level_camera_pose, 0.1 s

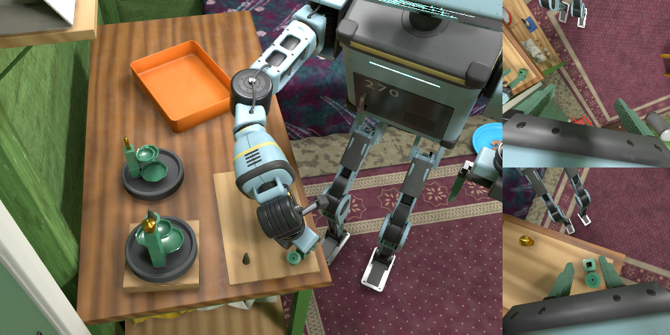R 126 998 604, 34 89 31, 67 0 -74, 46. L 438 755 523, 0 100 0, 85 0 -52, 110. Base. Camera 1880, 0 77 63, 100 0 0
R531749401534589531567500426046 L609689381500600500585500448110 B500500500

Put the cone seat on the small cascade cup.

R531756401
